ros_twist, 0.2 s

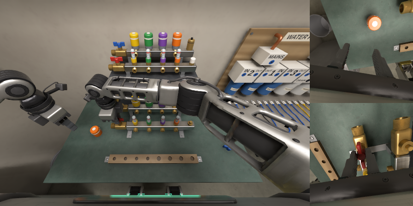R 373 178 903, 1 0 -100, 100 0 1, 19. L 318 352 953, 0 0 -100, -42 -91 0, 51. Base. Head 0 50. Camera 117 0 1331, 64 0 -77, 0 -100 0

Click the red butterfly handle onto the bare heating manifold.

right_twist: {linear: {x: 0.001, y: -0.004, z: -0.030}, angular: {x: 0.00, y: 0.04, z: 0.05}}
right_gripper: {position: 0.000}
left_twist: {linear: {x: 0.000, y: 0.000, z: 0.000}, angular: {x: 0.00, y: 0.00, z: 0.00}}
left_gripper: {position: 0.051}
cmd_vel: {linear: {x: 0.000, y: 0.000}, angular: {z: 0.00}}
head: {pan: 0.00, tilt: 0.00}
